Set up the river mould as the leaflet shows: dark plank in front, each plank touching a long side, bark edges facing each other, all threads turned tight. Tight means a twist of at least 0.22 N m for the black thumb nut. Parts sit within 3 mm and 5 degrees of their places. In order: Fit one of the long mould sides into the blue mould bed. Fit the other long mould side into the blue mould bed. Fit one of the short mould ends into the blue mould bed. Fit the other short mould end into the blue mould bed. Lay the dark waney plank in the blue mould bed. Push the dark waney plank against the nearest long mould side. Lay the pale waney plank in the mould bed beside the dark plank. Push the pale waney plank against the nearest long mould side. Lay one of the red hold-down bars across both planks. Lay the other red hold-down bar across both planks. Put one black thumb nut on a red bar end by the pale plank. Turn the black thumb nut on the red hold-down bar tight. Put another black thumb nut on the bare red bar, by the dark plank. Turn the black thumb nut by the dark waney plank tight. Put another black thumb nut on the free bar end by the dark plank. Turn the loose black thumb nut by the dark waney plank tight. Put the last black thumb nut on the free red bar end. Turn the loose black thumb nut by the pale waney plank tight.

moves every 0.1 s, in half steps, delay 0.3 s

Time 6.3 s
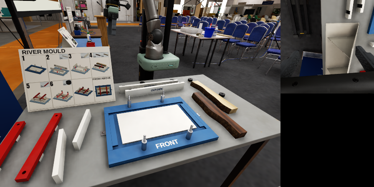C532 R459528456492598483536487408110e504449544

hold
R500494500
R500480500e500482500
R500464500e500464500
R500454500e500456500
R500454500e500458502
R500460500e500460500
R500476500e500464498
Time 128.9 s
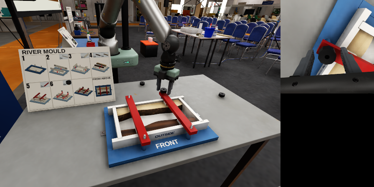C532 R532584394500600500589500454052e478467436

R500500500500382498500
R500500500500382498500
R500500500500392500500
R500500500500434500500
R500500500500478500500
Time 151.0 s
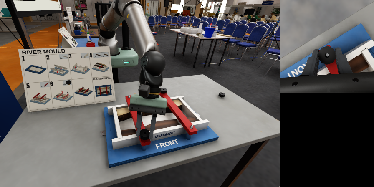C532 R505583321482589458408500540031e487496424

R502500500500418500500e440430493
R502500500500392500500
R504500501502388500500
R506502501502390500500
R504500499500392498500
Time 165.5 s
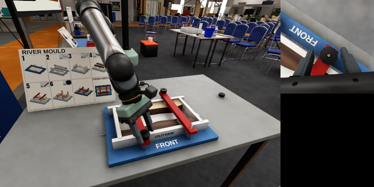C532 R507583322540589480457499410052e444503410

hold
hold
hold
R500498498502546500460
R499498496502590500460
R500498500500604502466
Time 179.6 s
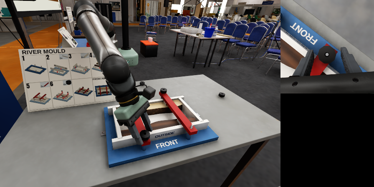C532 R506584321539589476447500415053e443500410

hold
R500500500500518500500
R500500500500548500500
R500500500500568500500
R500502500500574502500
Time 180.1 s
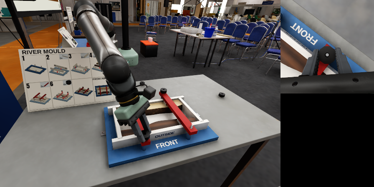C532 R507584321538589475446500416031e444499411

R500500500500568502500
R500500500500554500500
R500500500500534500500
R500500500500516500500
hold
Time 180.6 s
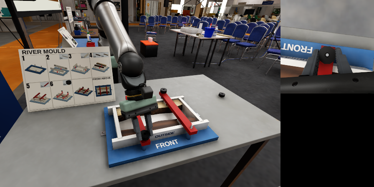C532 R506584321517589458408500462031e463488418

hold
R500502500502540500500
R498500500502576500500e589516525
R500500502500572500500
R500500502500550500500
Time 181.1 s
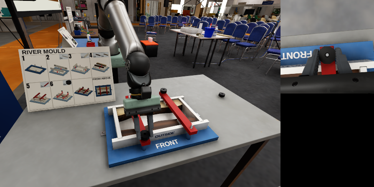C532 R506584321511589456403500476031e470488420

R500500502500526500500
hold
hold
R500500502500518500500
R500500502500536500500
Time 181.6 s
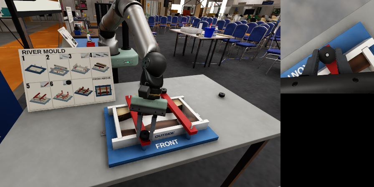C532 R505584321489589456403500524031e482492423

R500500502500542500500
R500500502500538500500
R502500502500524500500
hold
hold
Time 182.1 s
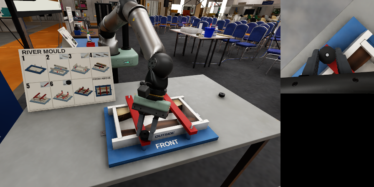C532 R505584321479589460412500547031e488499423

R502500500502458500522
R504502499502414500500e439428497
R504502499500398500500
R502500502500396500500
R502500502500396500500
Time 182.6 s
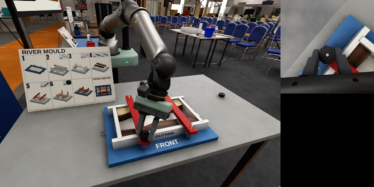C532 R506584321485589457405500533050e482493423

R504498499500396500500
R504498499502396498500
R500496500502404498460
R496496499500442498460
R498498500500482498460
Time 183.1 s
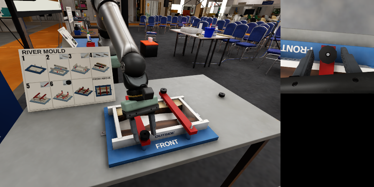C532 R507584321526590464420499440053e451494413

R500498500500510498490
R500498500500524498490
R500498500500534498490
R500498500500538500500
R500498500500526500500
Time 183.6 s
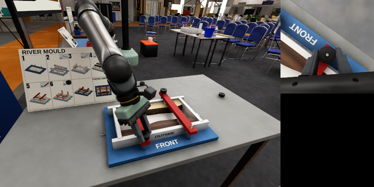C532 R506584321536589473441500419032e446498411

hold
hold
hold
hold
R500498500500504500521
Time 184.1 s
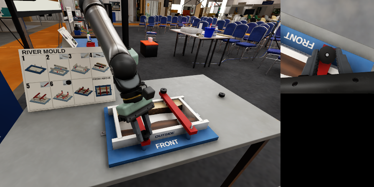C532 R506584321531589467427500432032e449494413

R500496500
R500498500500502500500
hold
hold
hold
hold
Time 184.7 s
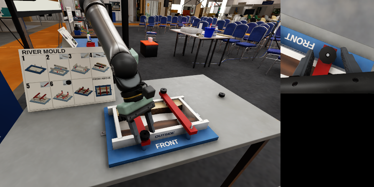C532 R507583321530589466426500433053e450493413

hold
R500482500
R501466504
R507464517e492470511
R516470536
R526476567500502500500
R537482596500504500500
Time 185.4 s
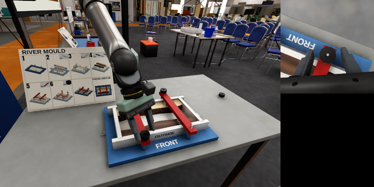C532 R507579322530589466426500433053e449489415

R543488609
R543492609502502500500
R543494611502504500500
R543496613
R543496613500504502500
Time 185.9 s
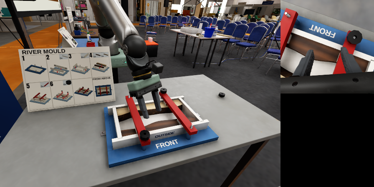C532 R516574344530589465424500435053e455469427

R541496611
R543494609500502500500
R537496600500504500500
R530496576
R522498551
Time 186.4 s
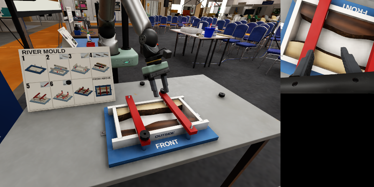C532 R528572375528589464422500437053e470455446

R510500525
hold
hold
hold
B500503500
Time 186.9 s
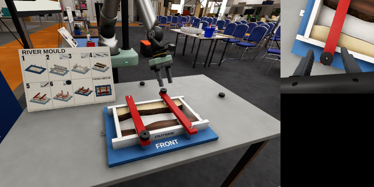C532 R534571391528589464421500439053e477451455

B500510500
B500519500
B500529500
B500539500
B500547500
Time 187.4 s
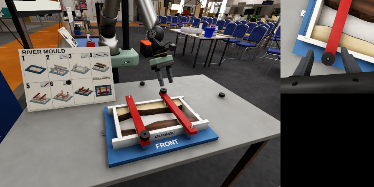C532 R536571391528589464421500438053e481451456

B500553500
B500559500
B499563500
B499566500
B500567500
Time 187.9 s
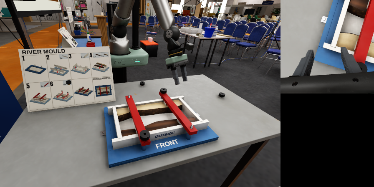C532 R559571398528589464421500438053e506451464

B500566500
B500564500
B500562500
B500557500
B500550500
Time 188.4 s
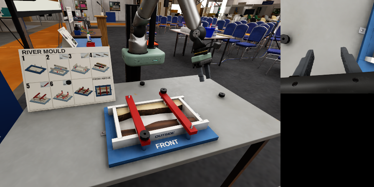C532 R595571408528589464421500438053e541451474

R498500500 B500543500
B500535500
B500526500
B500516500
hold
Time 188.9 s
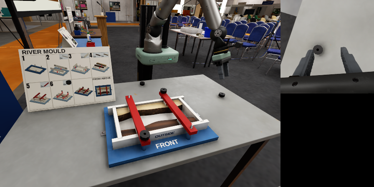C532 R622572416528589464421500438053e567451481

hold
hold
hold
hold
hold
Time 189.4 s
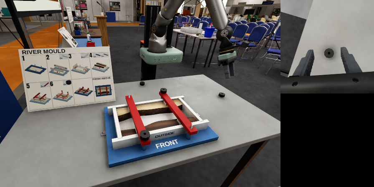C532 R627571417528589464421500439053e571451482

R500522500
R500546500
R500574500
R500590500
R500580500
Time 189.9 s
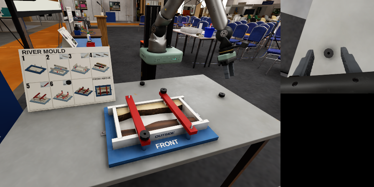C532 R627575417528589464421500438053e574453481

R498556500
R498528500
hold
hold
hold
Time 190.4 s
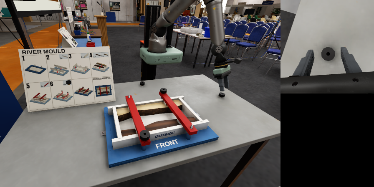C532 R627594418528589464421500438053e584464476

hold
hold
hold
R498500500
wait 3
R502516500
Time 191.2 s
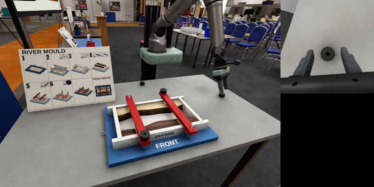C532 R627594417528589464421500438053e584464476

R502534498
R500542498
R500538500
R500522502
hold
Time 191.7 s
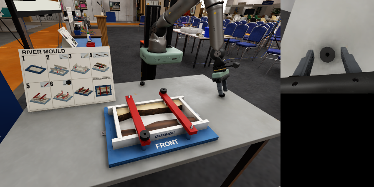C532 R627600417528589464421500438053e587468474

hold
R500500500500500500460
R500500500500500500460
R500500500500500500466
hold
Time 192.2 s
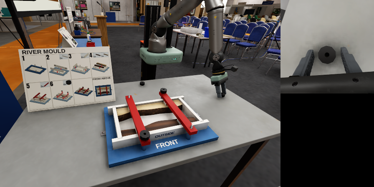C532 R627603417528589464421500438035e589470473

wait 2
R500484500
R497470496
R486466486500498500500
R471470470500496500500
R449472447502494500500
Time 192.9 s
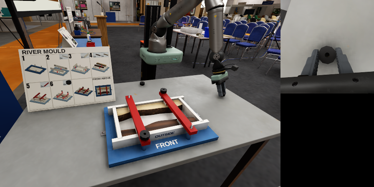C532 R627599417528589464421500438033e587468474

R434472427502492500500
R425474416500492500500
R423476417500492500500
R420478415500490498500
R420478413500490498500
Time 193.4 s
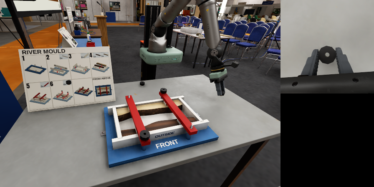C532 R613592402529589466425499434033e563465462

R420478413500492500500
R422478415500492500500
R420480413500492498500
R420480415500492498500
R420480415500492500500
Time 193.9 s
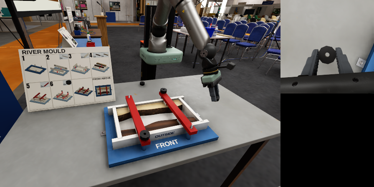C532 R591585378532589469431500428033e529474450

R422480415500492500500
R422480415498492500500
R425480416498492500500e469568480
R427482418500492500500
R427486422500492500500
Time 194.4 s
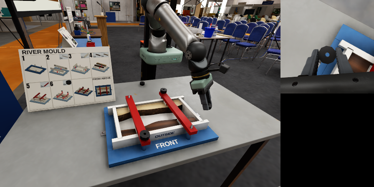C532 R569580355535589472437500422033e511490445

R441490434498494500500
R453494446498496500500
R471504468
R486514486
R495510497
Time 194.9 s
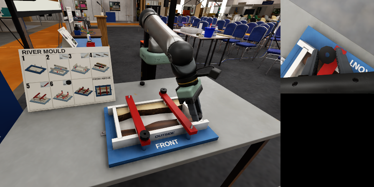C532 R551576335537589474443500418033e513509438

R500504498
hold
hold
R500502500
R500506500
R500508500
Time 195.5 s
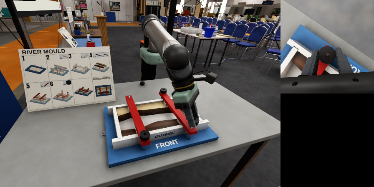C532 R550578334537589474443500418033e514512437

R500510500
R500510500
R500510500
R500510500
R500510502
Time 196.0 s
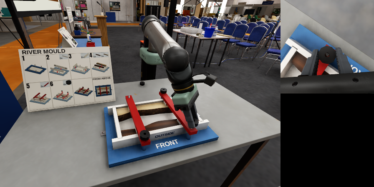C532 R550580334537589474443500418033e514513437

R500508500
R500504500
hold
hold
R502502498500540500500
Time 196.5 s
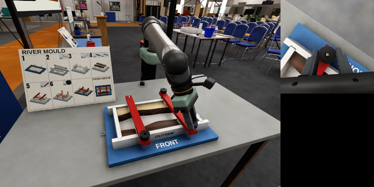C532 R550582334537589474443500418033e514514437

R500502498500582500500e506408515
R500502498500596500500
R498502498502598500500
R498504500502598500500
R498502500502602500500
R498502500502606498500
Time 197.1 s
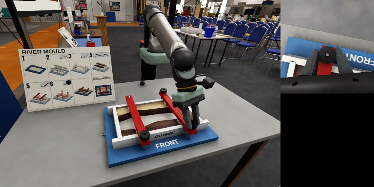C532 R549582333516589457407499463032e523495440

R496502501500604498500
R496502501500598498500
R498502502500572500500
R500502500498532500520
R500502498500480500500
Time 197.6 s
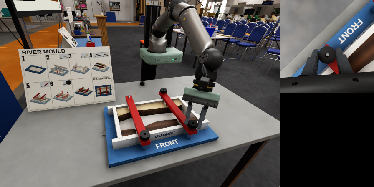C532 R548582333474589463417500556032e551501439

R502500498500428500500e449426510
R502498500500402498500
R506498501500396498500
R506502501500396500500
R506500499500398500500
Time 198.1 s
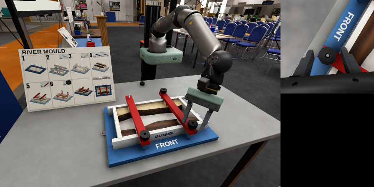C532 R548583333479589460411500546052e544494440

R504498499500400498500
R502498500500400498500
R500498500500400498500
R500500500500418498460
R500502502500456498460
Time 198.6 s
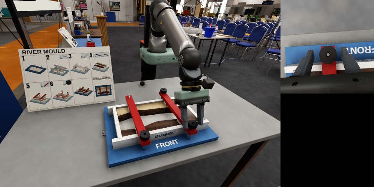C532 R550583334520589460411499454052e516501439

R500500502500504498460
R500500498500556500490
R498500498502588500490
R498502500502598500490e550416513
R498502500502598500500
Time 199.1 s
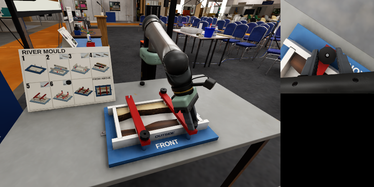C532 R550582333534589470434500425033e514507438

R496502503502600500500
R496502503500604500500
R496502503500606500500
R496502503500604498500
R498500502500594498500
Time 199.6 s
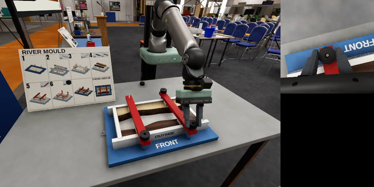C532 R549583333496589455400500508033e538492440

R501500504500558500500
R500500502500512500519
R502500500500458500500
R502500500500414500500e437418514
R502498500500398498500
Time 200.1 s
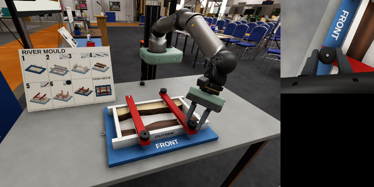C532 R548583333467589469432500573033e553505438

R504500499500396498500
R506500499500398500500
R504498499500400498500
R502500500500400498500
R502498500500400498500
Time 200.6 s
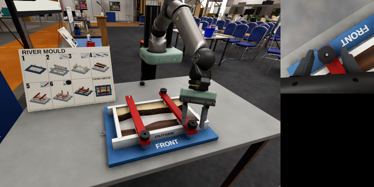C532 R549583333499589455400499500052e530493440

R502498500500404498460
R498502500500432498460
R498504502500474498460
R498502500500526500490
R498504500500572500490
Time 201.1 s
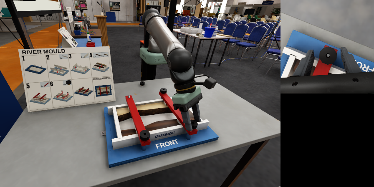C532 R550582333535589472438500422034e515512437

R496504501502596500490e524412514
R496504501502600500500
R496506503502600500500
R496506503502604500500
R497504505502606500500
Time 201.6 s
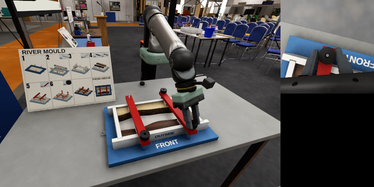C532 R550582333518589458409500459033e521496440

R497504505502604498500
R497504505502602498500
R499504504502582498500
R501504504500542500500
R502504502500492500520
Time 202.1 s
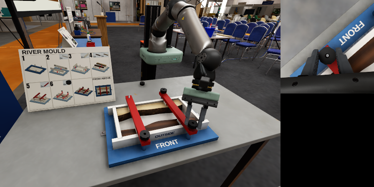C532 R548582333476589461415500552033e550500439

R502504500500440500500e457434513
R504504501500406500500
R504496499500396498500
R504498499500396498500
R504500499500398498500
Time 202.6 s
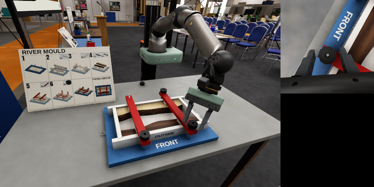C532 R549583333477589461413499550053e545495439

R502498500500400498500
R502498500500400500500
R500498500500402500500
R500498500500412498500
R498502500500448498500
